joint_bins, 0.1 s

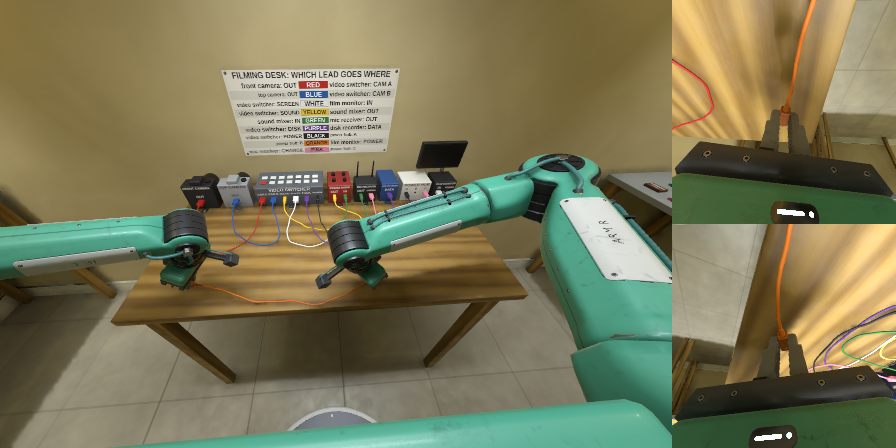R joints 93 26 -107 122 73 -98 154, 467 -121 54, 23 -35 -91, 83 56 0, 12. L joints 99 58 -113 124 -109 95 -34, 479 349 63, 9 41 -91, -98 20 0, 12. Torso joints 585. Base. Head -4 43. Camera 136 -3 561, 73 -5 -68, -7 -100 0

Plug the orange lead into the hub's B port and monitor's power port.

130 132 127 127 124 132 113 0 127 117 131 125 127 126 121 0 128 128 128 128 128 128
